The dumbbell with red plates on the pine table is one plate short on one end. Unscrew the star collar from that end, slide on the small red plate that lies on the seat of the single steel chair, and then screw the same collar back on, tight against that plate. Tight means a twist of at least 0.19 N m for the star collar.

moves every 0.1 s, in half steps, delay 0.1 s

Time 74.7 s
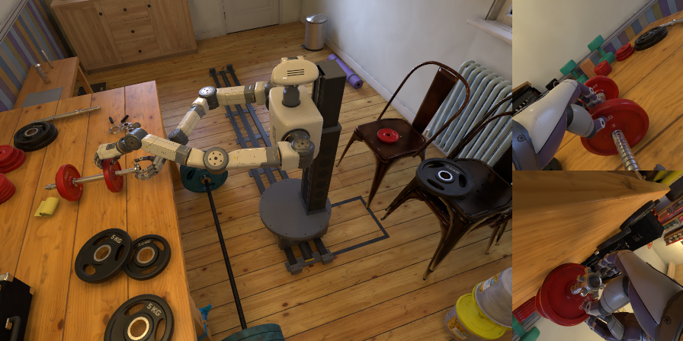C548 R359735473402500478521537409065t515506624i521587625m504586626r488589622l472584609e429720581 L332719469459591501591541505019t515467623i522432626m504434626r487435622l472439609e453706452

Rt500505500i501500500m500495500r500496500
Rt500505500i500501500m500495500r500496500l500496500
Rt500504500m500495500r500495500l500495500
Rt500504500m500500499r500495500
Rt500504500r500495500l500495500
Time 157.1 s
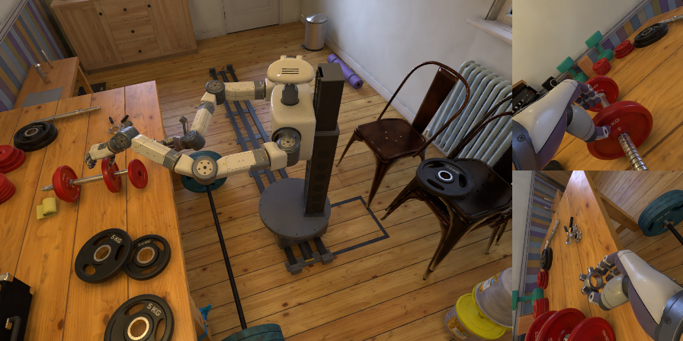C548 R372733508403511479488557581039t515526624i521577625m504584625r488576622l472578609e440707573 L328715466465594502594535505048t515485625i521422625m504422625r488421622l472420610e442707442

L526474504499502485500
L538482504498504483500
L546488504496504483500e509480479
L552496506494504480500e509488479
L552502506494506482500e507498479
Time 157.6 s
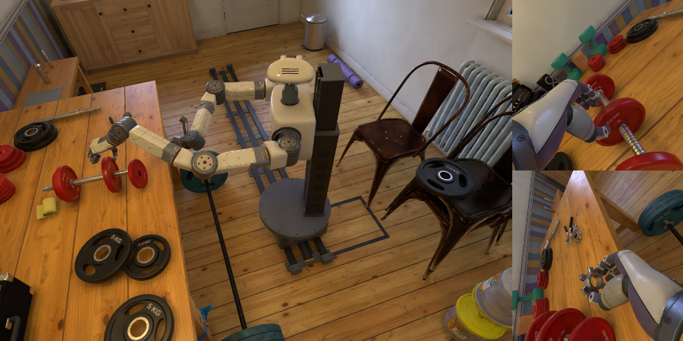C548 R372733508403511479488557581039t515526624i521577625m504584625r488576622l472578609e440707573 L336709467477597502597523502048t515485625i521422625m504422625r488421622l472420610e443701442

L550510507495506485500e508508475
L548516505499504487500e512510466
L546524504499504487500
L542524503498504489500
L536522506498504491500
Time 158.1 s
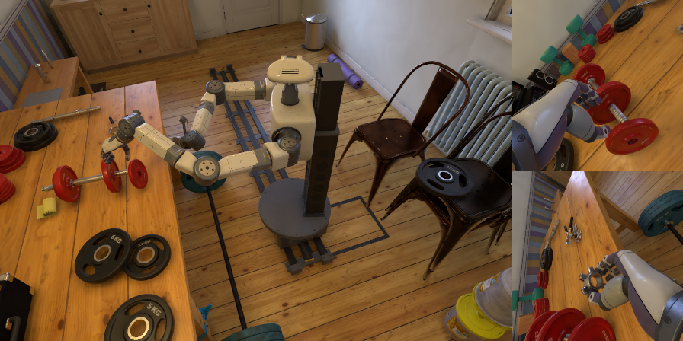C548 R372733508403511479488557581039t515526624i521577625m504584625r488576622l472578609e440707573 L349712468489599500599511498048t515485625i521422625m504422625r488421622l472420610e446702435

L528516504499502494500
L516510502
hold
L500500500500500498500
hold
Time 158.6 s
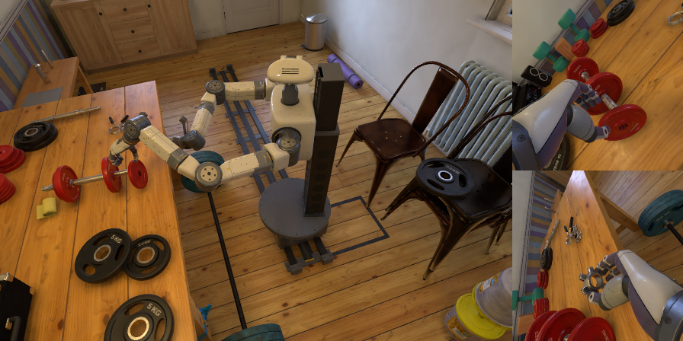C548 R372733508403511479488557581039t515526624i521577625m504584625r488576622l472578609e440707573 L355716469494600499600506496048t515485625i521422625m504422625r488421622l472420610e447705431

hold
L502510500500502498500
L502520502501502496500
L503532507501502494500
Rt503530489 L502536509502502492500
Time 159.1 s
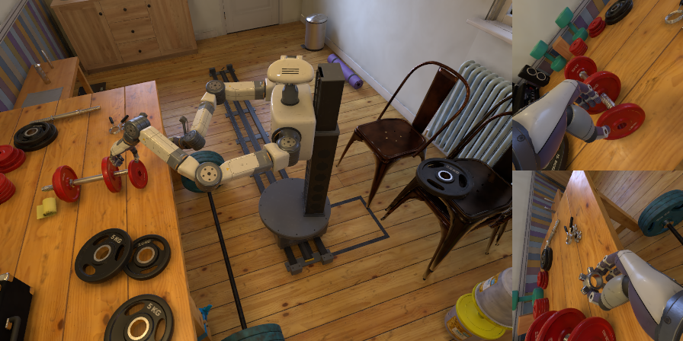C548 R372733508403511479488557581039t515526624i521577625m504584625r488576622l472578609e440707573 L355718469496600499600504495048t515485625i521422625m504422625r488421622l472420610e447706431

L506538508
L507536504501502496500
L510530500
L512528501500500498500
L512520501
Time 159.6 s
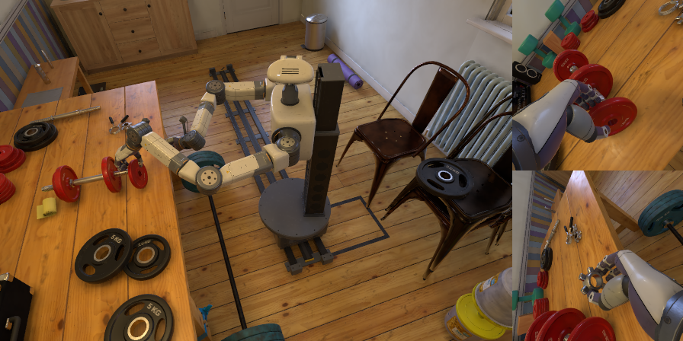C548 R372733508403511479488557581039t515526624i521577625m504584625r488576622l472578609e440707573 L357726471500600500600500494048t515485625i521422625m504422625r488421622l472420610e447710430

L512516501t500494500i500505500m500505500r500505500l501503500
L511508498
L509504498i500499500m500505500r500505500
Lt500495500i500498500m500505500r500506500l500503500
Lt500495500m500505500r500505500
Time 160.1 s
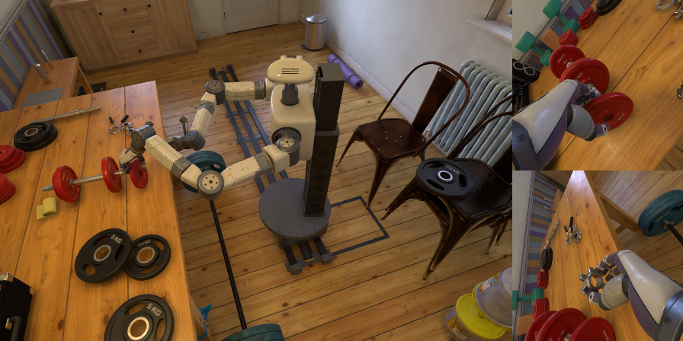C548 R372733508403511479488557581039t515526624i521577625m504584625r488576622l472578609e440707573 L360730470500600500600500494038t515479625i521426625m504427625r488426622l473423610e449713427

Lt500495500m500505500r500506500l500503500
Lt500494500m500505500r500506500l500503500
Lt500494500m500505500r500506500l500503500
Lt500494500m500505500r500506500l500503500
L500494500t500499499m500505500r500506500l500504500
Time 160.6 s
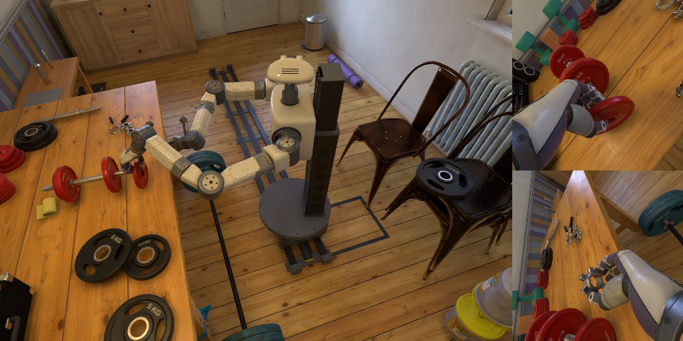C548 R372733508403511479488557581039t515526624i521577625m504584625r488576622l472578609e440707573 L360730470500600500600500494028t515472625i521423625m504434625r488435622l473427610e449713427

L500490500m500505500r500506500l500505500
L500484500m500505500r500506500l500505500
L500484500t500501500m500506500r500506500l500506499
L502482500m500506500r500506500l500506499
L504482501m500501499r500496499l500502500
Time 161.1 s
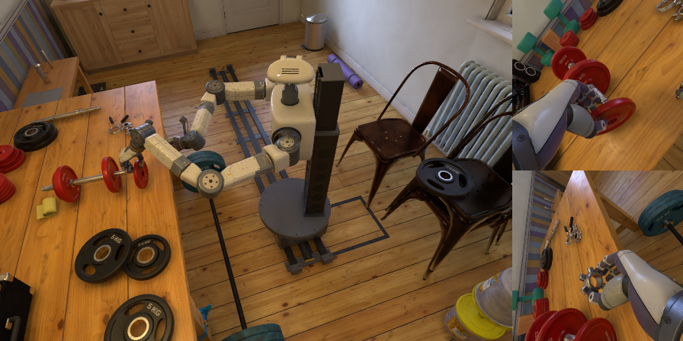C548 R372733508403511479488557581039t515526624i521577625m504584625r488576622l472578609e440707573 L360727470500600500600500494024t515471624i521423625m504442626r488444622l472435609e448711428

L509484498500498500500t501485496i500508499m500503498r500493499
L512488492500494500500t503471489i499515497m500506496
L518492486500490500500t504465484i499519495m501511494
L520490484500488500500t503473487i499513497m501516492r500502499
L524486485500488500500t500475489i500513497m501522490r500505498l500502500
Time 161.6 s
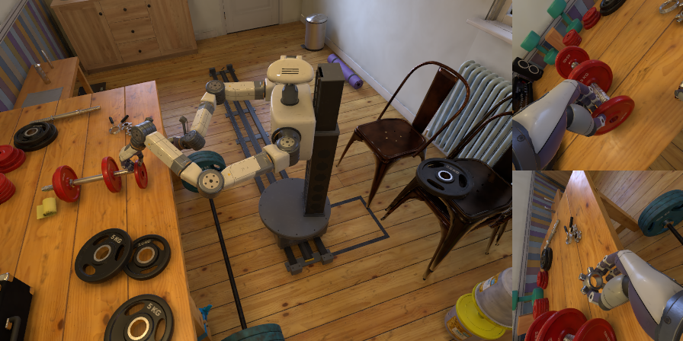C548 R372733508403511479488557581039t515526624i521577625m504584625r488576622l472578609e440707573 L362725469500600500600500498011t518462622i520433623m504439627r488439622l472436609e449710426

L524484485500486500500r500504499l500503500
L524482485500486500500t498473487i500514496m500522489l500503500
Re500502500 L524476483500486500500t497471486i499511497r500501500e510486484
L522472486500490500500t498469485i500512496m498523488r500502500l500503500e507480489
L517476489500492500500t498469485m504519490
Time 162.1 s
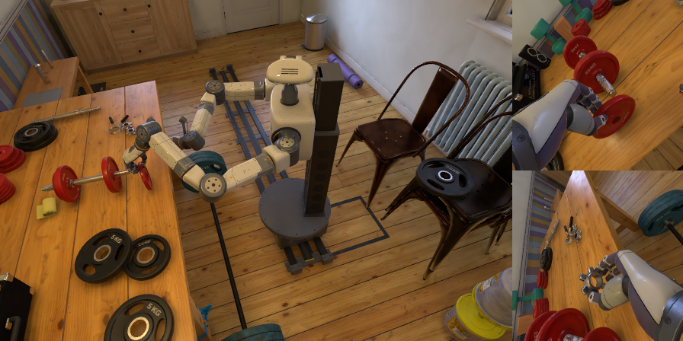C548 R372733508403511479488557581039t515526624i521577625m504584625r488576622l472578609e440707573 L367723465500600500600500509009t519463623i520436624m501443626r488443620l472440609e452710422

hold
L504488501t496469485r500502500
hold
hold
Rt501530489 Lt495469485m501521489r500502500
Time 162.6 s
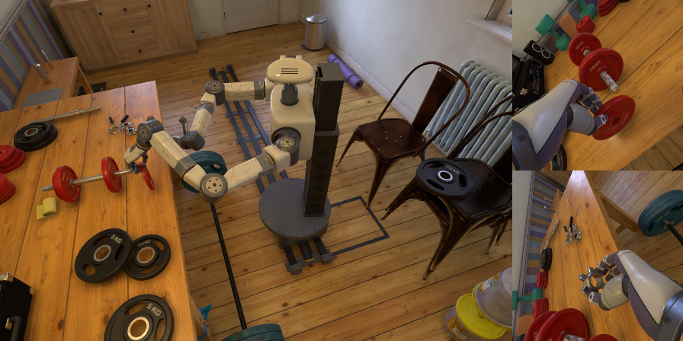C548 R372734508403511479488557581039t515526624i521577625m504584625r488576622l472578609e440707573 L369721464501600500599499513010t519464624i521436624m504442627r488446620l472442609e453709421

L504492501
L502498500t494471486i499512496m501520489
L502502500r500498501
L502502500
L504506501t496485494i500506498m501511495r500499500
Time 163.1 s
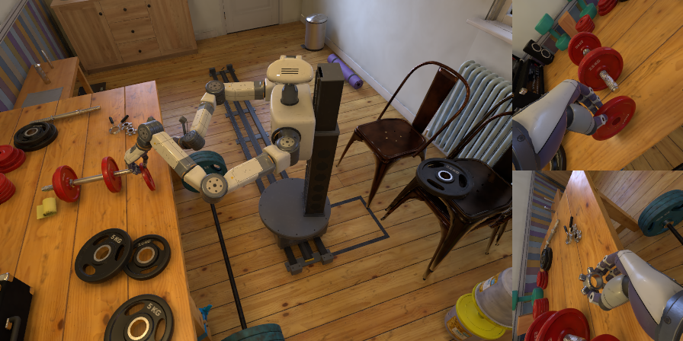C548 R372733508403511479488557581039t514526624i521577625m504584625r488576622l472578609e440707573 L369723463501600500599499513010t519464624i521436624m504442627r488447620l472442609e453709420

Lt501500500i501500500m500501500r500501499
Lt500502500i500498500m500498500r500499499l500498500
Lt500503500i500495500m500496500r500496500l500495500
Lt498507500i500491501m501493498r500491500l501491500
Lt496508500i500493501m500490498r500490501l500492500
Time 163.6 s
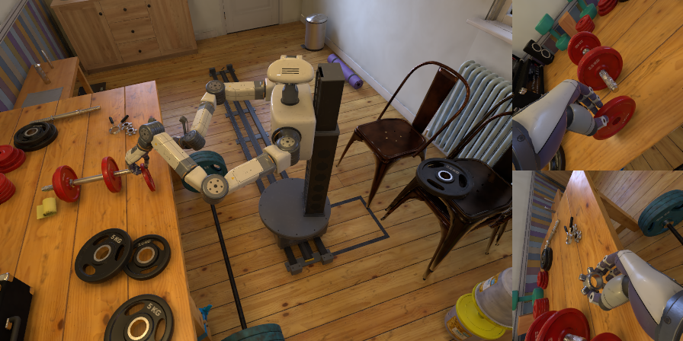C548 R372733508403511479488557581039t514526624i521577625m504584625r488576622l472578609e440707573 L369723464500600500599500513015t520467624i521434624m504440628r488445620l472440609e453710420

Lt495507500i500498501m500494499r500491501l500493500
Lt495504499i500504500m500498499
Rt503531489 L500506500500496500500t498500500i500506500
L502514502500492500500t500498500
L503522505500488502500
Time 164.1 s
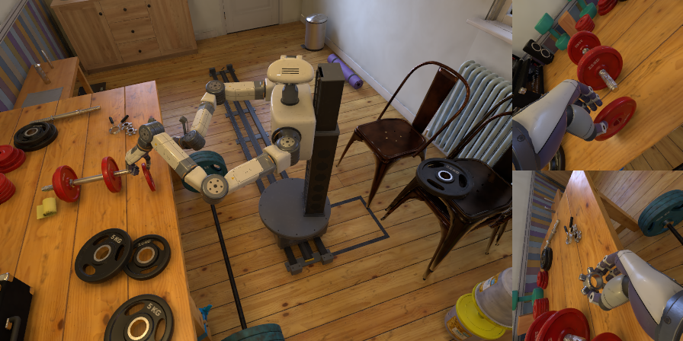C548 R372733508403511479488557581039t514526624i521577625m504584625r488576622l472578609e440707573 L369724464500600500599500514029t514476624i521431625m504433625r488434621l472430609e453710420

L501526504500486502500r500499500
L501526504500484500500
L501526504500484500500
L503520505500488500500
hold
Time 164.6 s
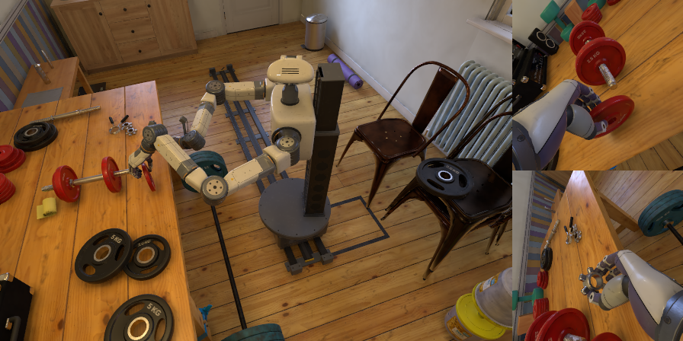C548 R372733508403511479488557581039t514526624i521576625m504584625r488576622l472578609e440707573 L370730465499600500597500526026t515474624i521433625m504433625r488433621l472430609e453713421

L500502500
L500500500
Lt500496500i500504500m500505500r500504500l500505500
hold
Lt500496500i500504500m500505500r500504500l500506500
Lt500496500i500504500m500505500r500504500l501506500
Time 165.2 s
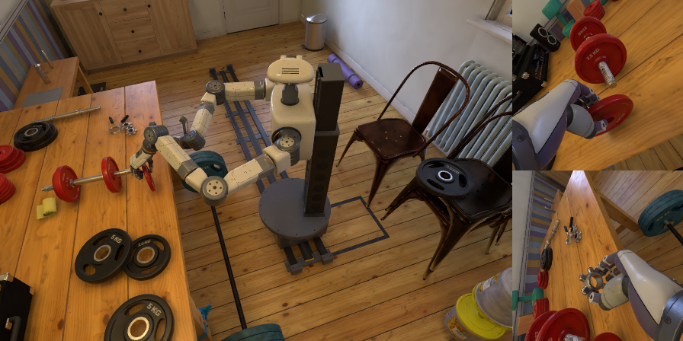C548 R372733508403511479488557581039t514526624i521576625m504584625r488576622l472578609e440707573 L370731465499600500596501528020t515471624i521436625m504436625r488435621l472434610e452714421

Li500504500m500505500r500504500l501506500
Lt500501500i500505500m500505500r500504500l500506500
Li499500500m500505500r500504500l500506500
Lt501492498i500504499m500501499r500506500l500502500
Rt504531489 Lt502477493i499509497m500503498
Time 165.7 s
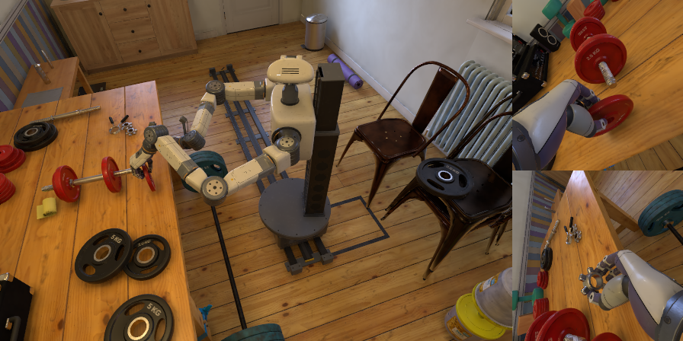C548 R372733508403511479488557581039t514526624i521576625m504584625r488576622l472578609e440707573 L370731465499600500596501528015t515471625i521440626m504443626r488441621l472443610e452714421

Lt504467486i499516493m500506496
Lt504467485i499518493m500509496r501504498
Lt504467485i500519492m500510495r501505498l500501500
hold
hold
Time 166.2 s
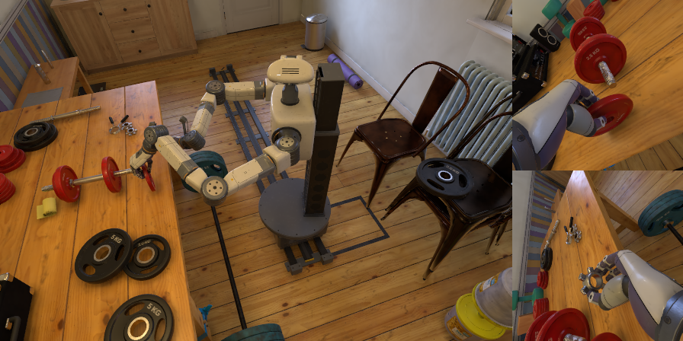C548 R372733508403511479488557581039t516526624i521576625m504583625r488576622l472578609e440707573 L370731465499600500596501528010t516466624i521440625m504442625r488444622l472443610e453714421

Lt502468485
hold
L500496500500502500500
L500492500500504500500
L500486500500506500500
L500478500500508500500
L500472500500510502500
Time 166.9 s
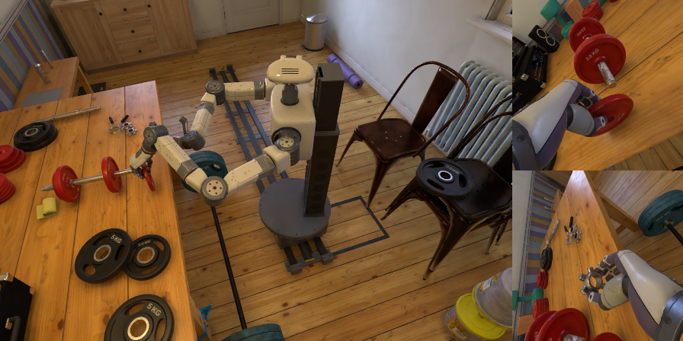C548 R372733508403511479488557581039t516526624i521576625m504583625r488576622l472578609e440707573 L370731465500600500597500526010t516467624i523440625m503443625r488445622l472444610e453714421

L502464500500512502500
L504464501500512502500
L504458501500512500500
L502464500500508500500
hold
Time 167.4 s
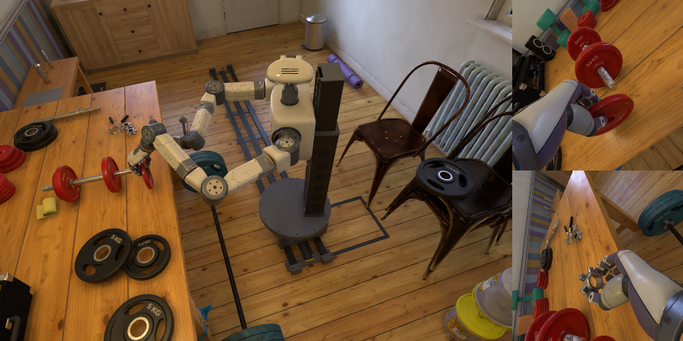C548 R372733508403511479488557581039t516526624i521576625m504583625r488576622l472578609e440707573 L370726465500600500599500516011t516467624i523440625m503442625r488445622l472444610e453711420

hold
hold
Lt500468485i497520492r500506497
hold
L501490506500502502500
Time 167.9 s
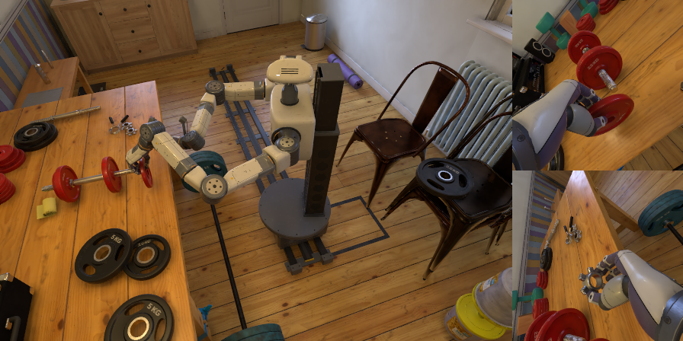C548 R372733508403511479488557581039t516526624i521576625m504583625r488576622l472578609e440707573 L369724465500600500599500515010t516467624i523440625m503443625r488445622l472444610e453711421

L493490511
L485490519500504500500
L480488526500506500500
L477488530502506500500
L477488530502506502500
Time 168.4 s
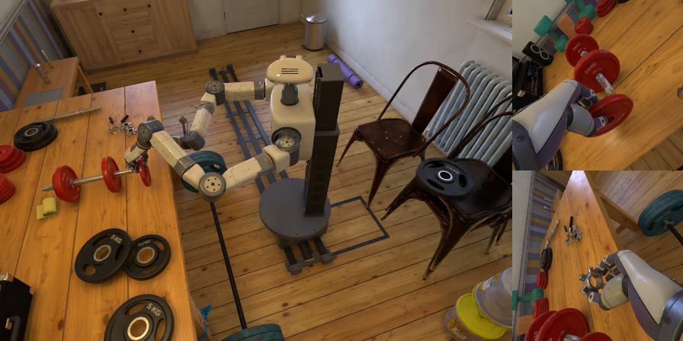C548 R372733508403511479488557581039t516526624i521576625m504583625r488576622l472578609e440707573 L367724468500600500599500512010t516467624i522440626m503443625r487445621l472444610e451710424

L478488526500504500500
L479488520500504500500
L480490514
L484492509500502502500
L487494505
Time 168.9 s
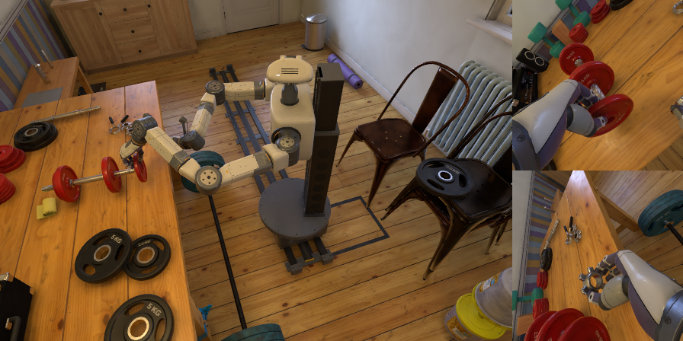C548 R372733508403511479488557581039t516526624i521576625m504583625r488576622l472578609e440707573 L360724473500600501600500508010t516467624i522440626m503443625r487445621l472444610e447709431

L489492504
L491490502t499468485i498520491m502509496e499486506
Le499490504
Rt502531488
hold
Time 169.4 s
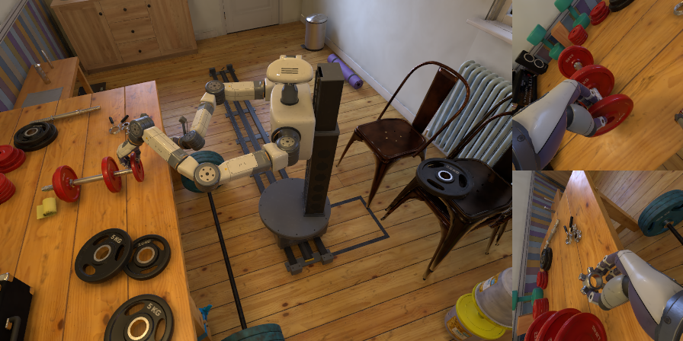C548 R372733508403511479488557581039t516526624i521576625m504583625r488576622l472578609e440707573 L357724474500600500600500508011t516467624i521440626m505443625r487445621l472444610e446708433

L504488501
L504490501
L498492500
L492492498
L490494498
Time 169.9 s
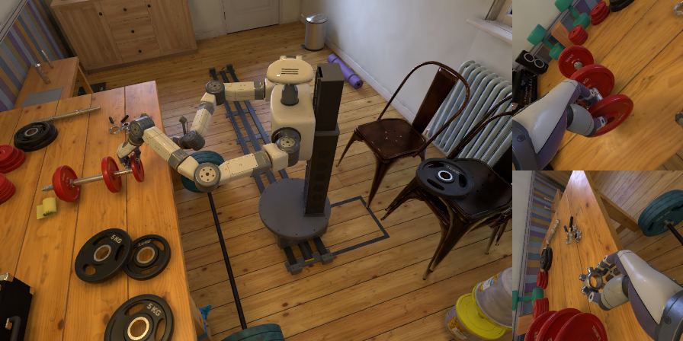C548 R372733508403511479488557581039t515526624i521576625m504584625r488576622l472578609e440707573 L357724474500600500600500508011t516467624i521440626m505442625r487445621l472444610e446708433

L492494498
L494494499
L496494501
L498496500
L498498500
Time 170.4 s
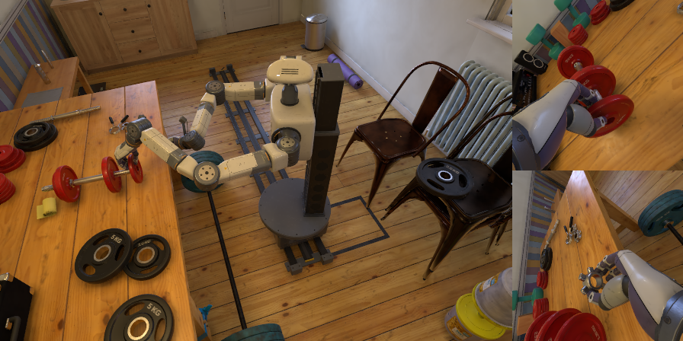C548 R372733508403511479488557581039t515526624i521576625m504584625r488576622l472578609e440707573 L354725473500600500600500508011t515467624i521441625m505443625r487445621l472444610e445708435

L498498500
L498496500
L500496500
L500496498
L500496500
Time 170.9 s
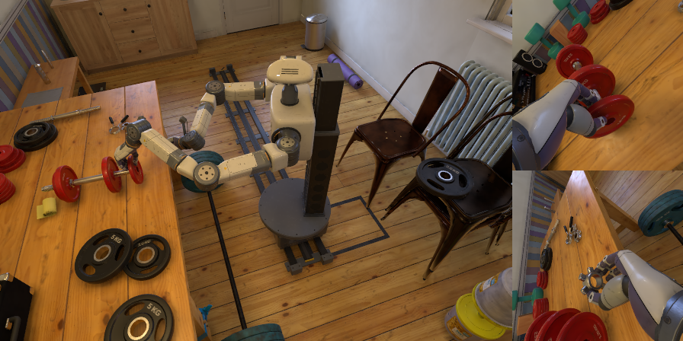C548 R372733508403511479488557581039t515526624i521576625m504584625r488576622l472578609e440707573 L353727473500600500600500508011t515467624i521441625m505442625r487445621l472444610e445709435

L502494500
L500496500
L500498500
hold
L500498500
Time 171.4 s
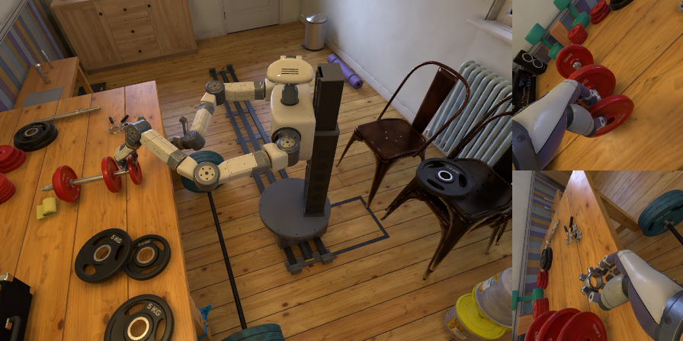C548 R372733508403511479488557581039t515526624i521576625m504584625r488576622l472578609e440707573 L353727473499600500600501508011t515467624i521441625m505443625r487445621l472444610e445709435

hold
Lt499467485i499518492m500508496
hold
L498496500t499465483i499520491r502506498
L493496496
L487496495i501519492m500509496
L483496494t501465483
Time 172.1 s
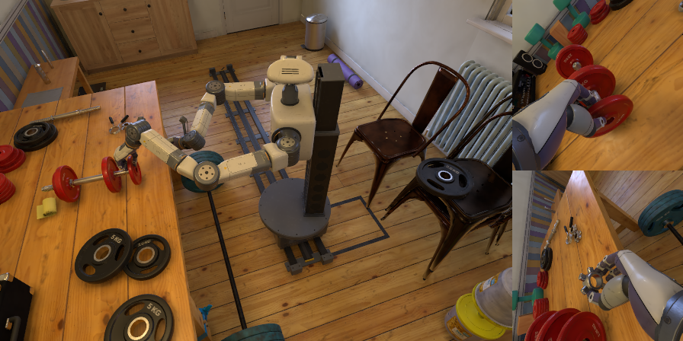C548 R372733508403511479488557581039t515526624i521576625m504584625r488576622l472578609e440707573 L352728473499600500600501508010t514467624i517441625m505443625r488446621l472444610e444709436

L485504495499500504500t500481493i502510496m500505498r500503499
L488502497497500512500t499500500i499500500m500501500r500501500
L494500501494498517500t500502500i499498500m500498500r500498500l500498500
L496500501494498519500t500502499i499495500m500495500r500496500l500495500
L496500499495500521500t500498499i499498500m500497500r500497500l500498500
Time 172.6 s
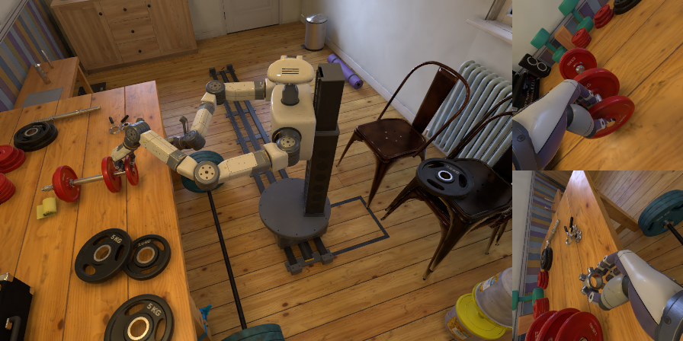C548 R372733508403510479488557581039t515526624i521576625m504584625r488576622l472578609e440707573 L349727472493600498599507508015t514472625i518441625m505443625r488445622l472444610e444710436

L496498499494500527500t500499499i499497500m500497500r500497500l500497500e516512465
L496496499493498533500t500507499i499489500m500488500r500485500l500485500
L496496499492496535500i501490500l500484500
Rt501531489 L496496499493496533500t501505499i501490500m500490500r500490500
L496494499493498533500i501495500m500494500r499493500l500492499
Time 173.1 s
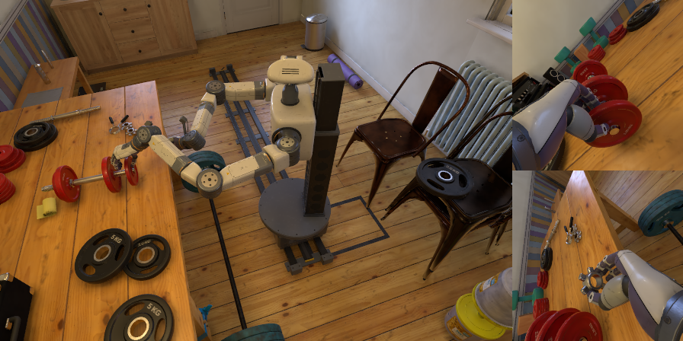C548 R372733508403511479488557581039t515526624i521576625m504584625r488576622l472578609e440707573 L347726472469595492595532508037t514482624i517430625m504431625r488431622l472429610e448713428

L498494500492498535500t501503500i503494500m500494500r499493500l500493499
L498494500494498536500
L498496500494498536500t500501500i502495500m500494500r500494500l501495500
L498494500494498534500t500498500l500497500
L498496500493496533500t500499500i500495500m500495500r500495500l500495500
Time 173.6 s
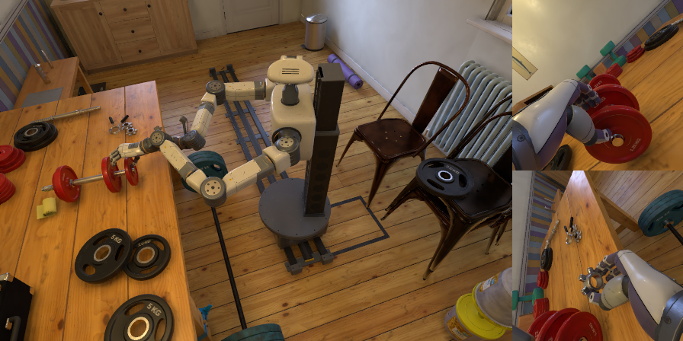C548 R372733508403510479488557581039t514526624i521576625m504584625r488576622l472578609e440707573 L346723472443581486581558508055t515492624i521422625m504422625r487421622l472419609e451719423

L498496500492496535500r500496500l500497500
L496496499493498529500t500499500i500495500m500495500r500495500l500495500
L491496496t500497500e505506495
Rt504531488 L485496495t499499500i500495500m500495500r500495500l500497500
L485496495t499498500
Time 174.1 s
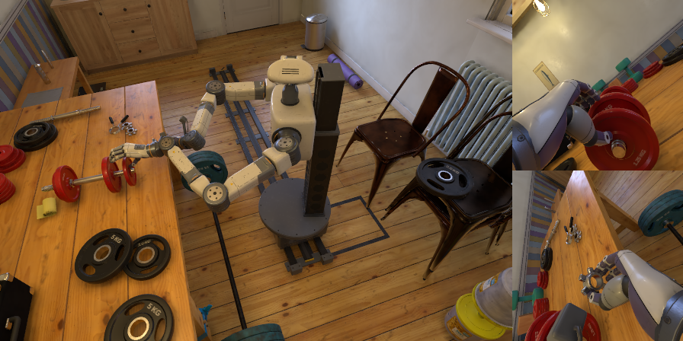C548 R372733508403511479488557581039t514526624i521576625m504584625r488576622l472578609e440707573 L345721472426564481565576505066t515496624i521415625m504415625r487414622l472412609e453725422

L484496496t499500501i500495501m500496501r500495500l500497499
L484496496i500497500m500497500r500497500
L480496496
L477500493l501500500
L473502492t500494501
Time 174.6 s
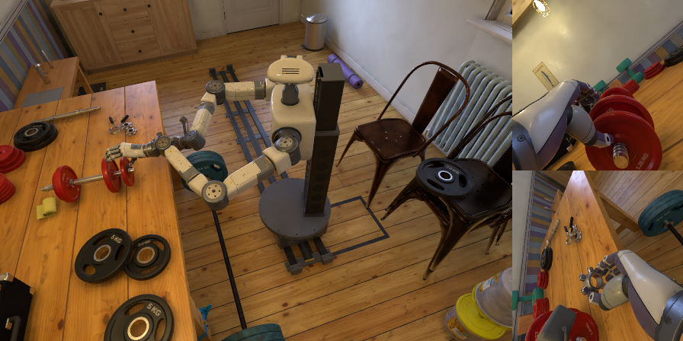C548 R372733508403510479488557581039t515526624i521576625m504584625r488576622l472578609e440707573 L342720471426564481565576505077t515501624i521410625m504409625r487409622l472408608e452724423

L473502492t500493501
L471502491t500493500
L471502491t500492500
L473500492
L473500492t500492501
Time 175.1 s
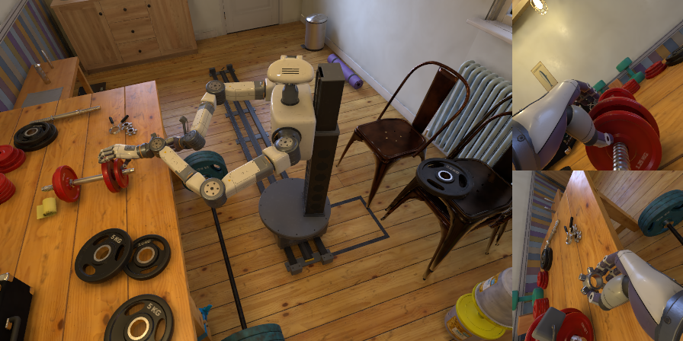C548 R372733508403511479488557581039t515526624i521576625m504584625r488576622l472578609e440707573 L335720470426564481565576505075t515499624i521409625m504409625r487409622l473409608e450723427

L477500493
L480500496
L485498495503502497500t500494500i500503500m500501500r500507500l500505501
L489498493507504485500t500490500i500506500m500502500
L492498492509506477500e496466499
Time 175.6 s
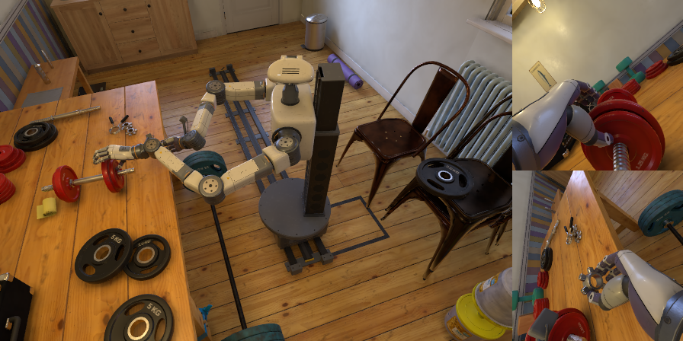C548 R372733508403510479488557581039t515526624i521576625m504584625r488576622l472578609e440707573 L331719468427565482566575506076t515500624i521410625m504409625r487410622l473410609e448722429

L493498494510506474500t500489501i500503501
R497500495502500500500 L495494495510506476500
R493502486503498503500 L497494495510506474500
R489506475505498505500e502518474 L497496495510506474500
R485508466508498508500e502534464 L497496495510506474500t500492500i500501500m500502500r500501500l500501500
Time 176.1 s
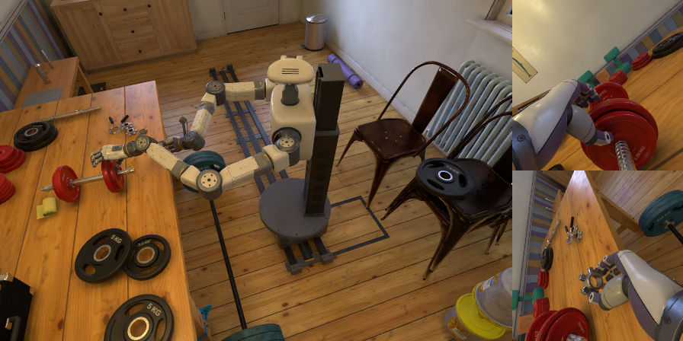C548 R371733507403510478488556582039t515526624i521576625m504584625r488576622l472578609e441707572 L330720468441581491580559508068t516496625i521415626m504411625r487416622l473414609e447715430

R483510459510498508500e507540459 L497496497509506479500
R481510459510496508500e507532450 L498496500505504489500t499493500i500502500m500502500r500502500l500502500
R481510459510496508500 L500500500t499493500i500502500m500502500r500502500l500502500
R482508461510496508500 Li500503500m500503500r500503500l500502500
R483508459508498508500e515526450 Lt500493500l500502500
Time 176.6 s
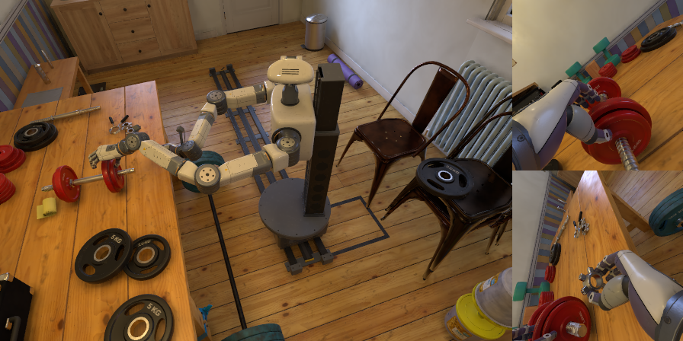C548 R367735498403505477482548586039t515526624i521576625m504584625r488576622l472578609e442715561 L330719467453588498588547508062t515492625i521417626m504413625r487417622l473416609e446711433

R483510459508498508500e517530451 Li500502499m500502500r500502500
R484510464508498508500e518526455 Lt500492499i500502499m500502500r500502500l500502500
R484508470508496508500e515516462 Lm500502500r500502500
R490504481e510512476 Li500501500r500502500l500502500
R496504491 Li500501500
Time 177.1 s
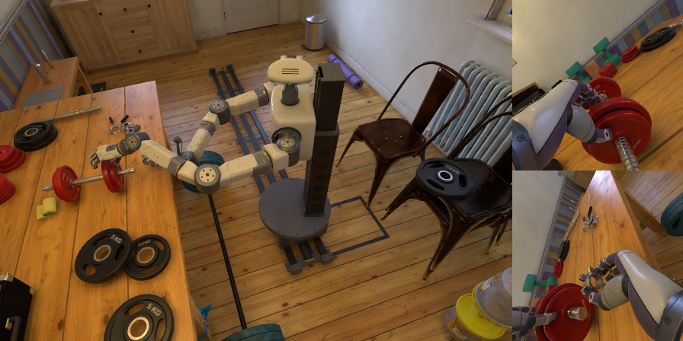C548 R362737488403500475477540589039t515526624i521576625m504584625r488576622l472578609e446720549 L330719467453588498588547508057t516490624i521420625m504417625r487421622l473419609e446711433

R498500498500500500500
hold
hold
hold
R500500500
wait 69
R499500506 L497498505 B500500502
R497500514500502500500 L493498515500502500500 B500500505
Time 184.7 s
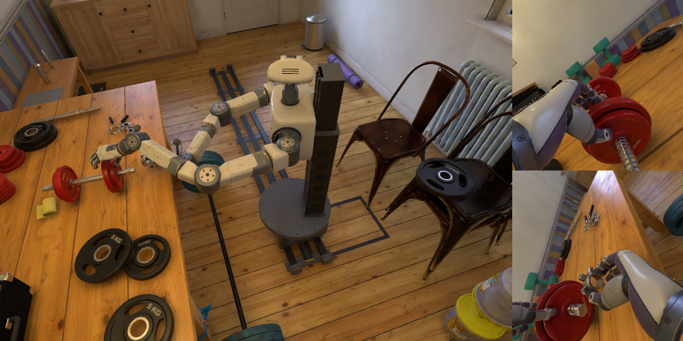C548 R362738487403500474476539589039t515526624i521576625m504584625r488576622l472578609e447721548 L330719467453588498588547508056t516490624i521421625m504417625r487422622l473420609e446711433

R495500521500504500500 L490500524500504500500 B500500508
R494500527500506500500 L491500533500506500500 B500500511
R492500535500506500500 L488500542500506500500 B500500514
R490500543500506500500 L485498550500506502500 B500500517
R491500549500508500500 L483498558500508502500t499493500 B500500519
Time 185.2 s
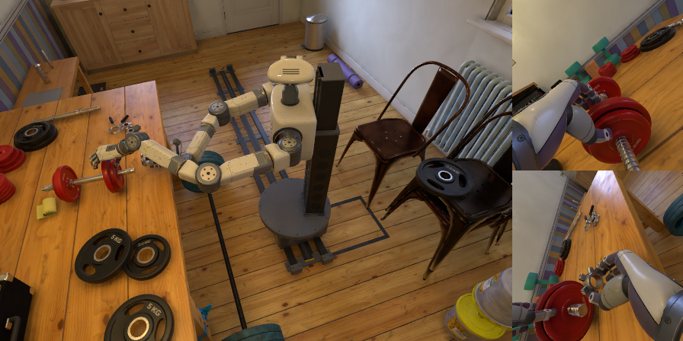C548 R362738487403500474476539589039t515526624i521576625m504584625r488576622l472578609e445721549 L330720467454589498588546508056t516490624i521421625m504417625r487422622l473420609e446710435

R490500553500510500500 L482498564500508502500 B500500520
R490500555500510500500 L481500565500510500500 B500500522
R489500559500510500500 L482500570500510500500e485486550 B500500523
R489500559500510500500 L482500572500510500500 B500500524
R489500557500510500500 L480500569500508502500 B500500523
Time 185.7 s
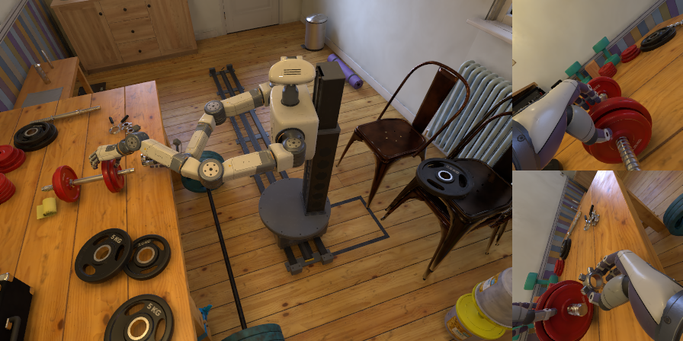C548 R362738487403500475477539589039t515526624i521576625m504584625r488576622l472578609e439721551 L330719467454589498588546507056t517490624i521421625m504417625r487422622l473420609e449709439

R489500557500508500500 L481500567500510502500 B500500522
R490500553500508500500t504531489m501479495 L482500562500508500500 B500500521
R489500549500508500500 L483500558500508500500 B500500520
R491500541500508500500 L484500552500508502500 B500500517
R492500537500506500500 L486500542500506502500 B500500514
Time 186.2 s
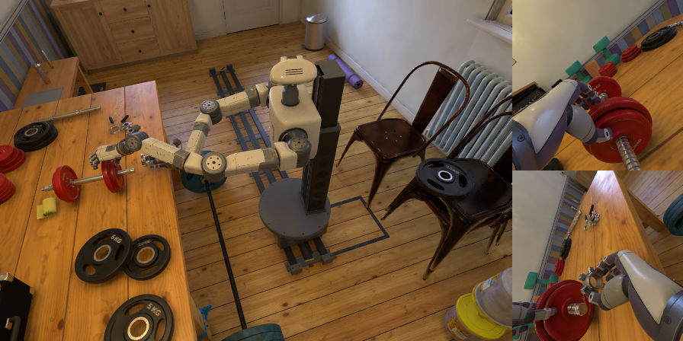C548 R362738486403500474476539589039t516526624i521576625m503583625r488576622l472578609e434721552 L330719467454589498588546508056t517490624i521421625m504417625r487422622l473420609e451707445

R495500530500504500500 L488500534500504500500 B500500512
R495500523500504500500 L492500525498504500500 B500500509
R497500514 L495500515 B500500505
hold
hold
